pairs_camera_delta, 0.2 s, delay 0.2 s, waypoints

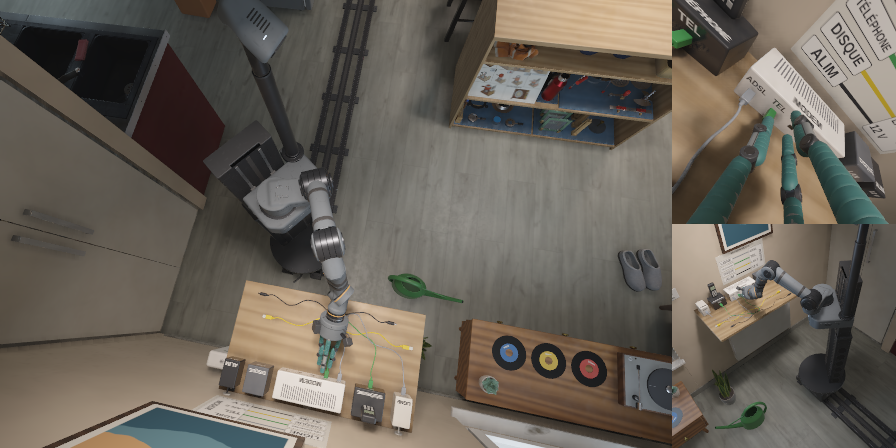R -43 509 1203, -20 94 27, -18 24 -95, 30. Base. Camera 1368, -6 -26 -96

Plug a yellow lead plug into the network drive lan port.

position x=-30 y=-41 z=-6 rotation rx=+1.2 ry=+4.4 rz=+16.0 | base forward=+0 left=+0 turn_left=+0.0
